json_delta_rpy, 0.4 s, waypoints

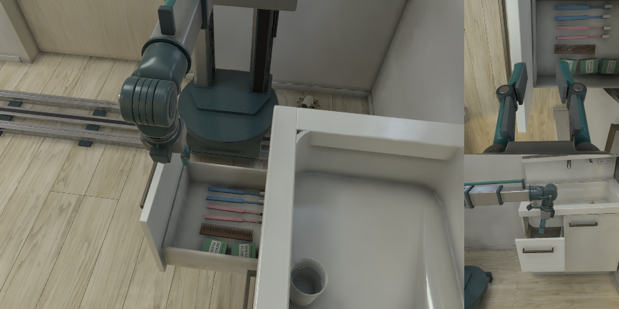R 711 -8 299, -27 -1 -96, -4 100 0, 36. Camera 1162 169 925, -60 -8 -80, -14 99 1

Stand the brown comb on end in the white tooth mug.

{"arm": {"position": {"x": 4.1, "y": 46.0, "z": -61.7}, "rotation": {"roll": 0.2, "pitch": -3.3, "yaw": -40.7}}}
